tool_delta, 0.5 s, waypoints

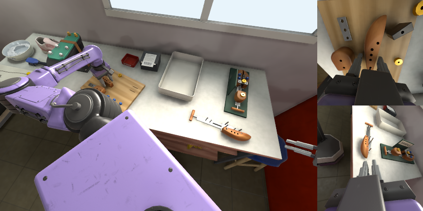R 547 563 122, -64 56 52, 20 -53 82, 14. L -319 649 525, 0 100 0, 69 0 73, 46. Base. Head 48 61. Camera 698, 0 88 48, 100 0 0

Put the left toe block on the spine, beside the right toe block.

L499499505500500500460 B500500500 E500500
